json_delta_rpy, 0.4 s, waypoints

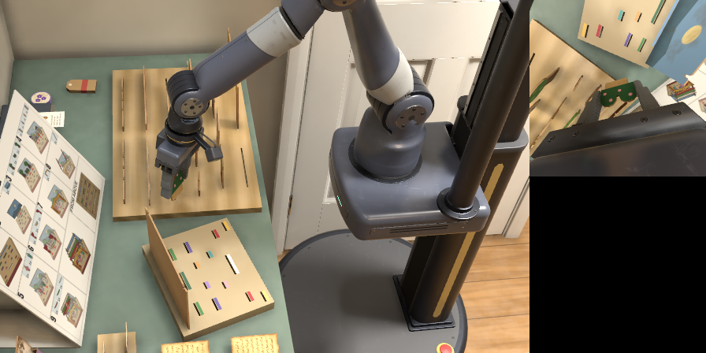R 530 82 133, 14 7 -99, 52 84 13, 59. Base. Camera 561 1105 1283, -14 -66 -74, -99 14 6

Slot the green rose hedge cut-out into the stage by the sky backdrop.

{"arm": {"position": {"x": -3.2, "y": 84.0, "z": -6.4}, "rotation": {"roll": -6.7, "pitch": -6.5, "yaw": 31.0}, "grip": 0.45}, "base": {"forward": -0.2, "left": 0.2, "turn_left": 0.0}}
